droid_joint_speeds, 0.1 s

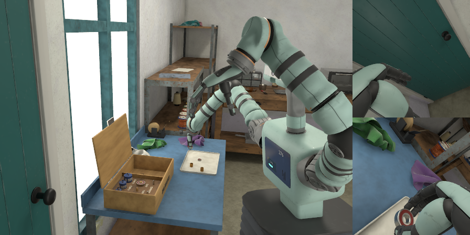R joints -2 121 -45 98 86 -50 132, 266 -707 77, 0 -1 -100, -13 -99 1, 25, tips 13 19 104, 18 57 105, 3 57 105. L joints 140 79 -78 80 145 -126 78, 465 289 568, 0 0 -100, -100 0 0, 81, tips 13 10 103, 18 -89 104, 3 -90 105. Torso joints 221. Base. Camera 683 955 758, -19 -94 -28, -98 19 3

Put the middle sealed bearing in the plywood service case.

[0.12, 0.34, 0.01, 0.38, -0.03, 0.14, -0.09, 0.87, 0.005, 0.020, -0.005, -0.004, -0.015, -0.005, 0.000, 0.000, 0.000, 0.00, 0.00, 0.00, 0.00, 0.00, 0.00, 0.00, 0.00, 0.000, 0.000, 0.000, 0.000, 0.000, 0.000, 0.000, 0.000, 0.000, 0.000, 0.000, 0.000, 0.00]
